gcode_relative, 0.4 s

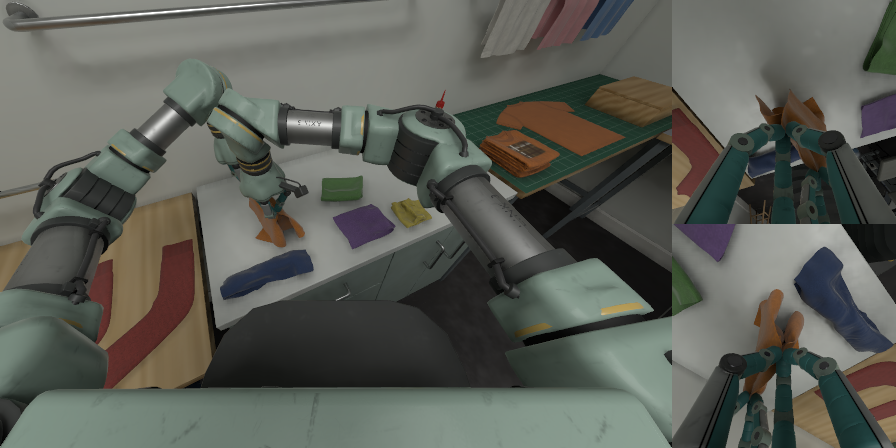R 469 155 560, 12 4 -99, -61 79 -4, 0, tips 0 -12 147, 5 4 147, -5 3 148. L 554 222 560, -7 -12 -99, 62 -79 5, 0, tips 0 11 148, 5 -4 147, -5 -4 148. Base. Head 0 52. Camera 102 2 972, 62 0 -79, 0 -100 0

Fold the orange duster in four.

T1 G91 G1 X-6.0 Y3.2 Z-18.4 A1.0 B0.7 C-2.7 S14.4
T2 G91 G1 X-2.2 Y-1.3 Z-18.9 A0.8 B0.6 C-2.7 S16.5
